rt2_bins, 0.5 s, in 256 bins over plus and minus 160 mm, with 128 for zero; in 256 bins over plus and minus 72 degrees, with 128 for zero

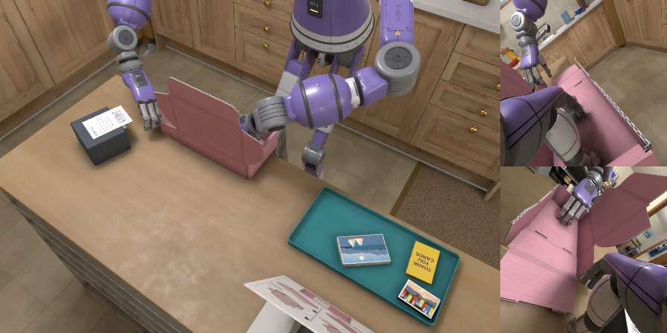R 564 -239 31, 22 2 -98, 32 94 9, 62, tips 15 8 125, 22 85 125, 4 85 125, -12 87 122. L 487 40 17, 0 0 -100, 3 100 0, 62, tips 15 -7 124, 22 -83 125, 4 -84 125, -13 -86 122. Base. Camera 1086 476 864, -51 -35 -79, -56 83 0

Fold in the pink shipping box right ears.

0 132 140 138 153 138 132 92 128 128 128 128 128 128 128 128 128 128 128 128 128 128 128 128 128 128 84 128 128 128 128 126 129 128 127 129 128 128 128 128 128 128
